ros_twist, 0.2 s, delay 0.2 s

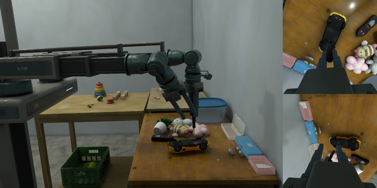R 757 -239 958, 44 33 -83, -90 14 -42, 34. L 793 -105 918, 1 0 -100, -59 81 0, 14. Camera 673 -1139 1227, -9 97 -20, 99 8 -6

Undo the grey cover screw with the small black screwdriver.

right_twist: {linear: {x: 0.000, y: 0.000, z: 0.000}, angular: {x: 0.00, y: 0.00, z: 0.00}}
right_gripper: {position: 0.034}
left_twist: {linear: {x: -0.006, y: -0.012, z: 0.000}, angular: {x: 0.00, y: 0.00, z: 0.00}}
left_gripper: {position: 0.000}
